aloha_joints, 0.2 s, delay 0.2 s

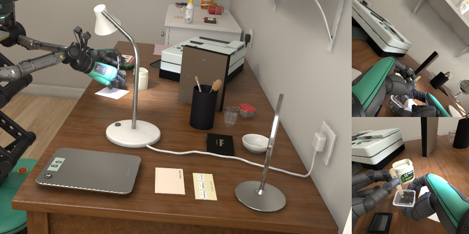R joints 27 25 -52 105 -1 -47 96, 509 47 18, 21 68 -70, 96 -28 2, 32, tips 15 21 124, 24 67 125, 7 68 125, -10 43 56, -22 42 51. L joints -6 16 -18 111 -35 -4 125, 510 69 90, 56 -82 -13, -83 -54 -14, 0, tips 16 -42 124, 24 -54 125, 6 -53 125, -11 -43 56, -22 -42 51. Torso joints 220. Base. Camera 737 -1382 529, 1 91 -41, 100 3 9
[-0.102, 0.284, -0.315, 1.937, -0.616, -0.073, 2.178, 0.00, 0.016, -0.042, 0.124, 0.024, -0.054, 0.125, 0.006, -0.053, 0.125, -0.011, -0.043, 0.056, -0.022, -0.042, 0.051, 0.480, 0.438, -0.912, 1.838, -0.019, -0.824, 1.680, 0.33, 0.015, 0.021, 0.124, 0.024, 0.067, 0.125, 0.007, 0.068, 0.125, -0.010, 0.043, 0.056, -0.022, 0.042, 0.051, 0.220, 0.000, 0.000, 0.000]

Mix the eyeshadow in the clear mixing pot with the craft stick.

[-0.069, 0.412, -0.393, 2.011, -0.553, -0.250, 2.223, 0.00, 0.017, -0.059, 0.117, 0.022, -0.046, 0.122, 0.006, -0.045, 0.120, -0.011, -0.043, 0.056, -0.022, -0.042, 0.051, 0.480, 0.439, -0.911, 1.841, -0.019, -0.826, 1.680, 0.18, 0.016, 0.042, 0.119, 0.023, 0.058, 0.123, 0.006, 0.059, 0.121, -0.010, 0.042, 0.056, -0.021, 0.042, 0.051, 0.219, 0.000, 0.000, 0.000]
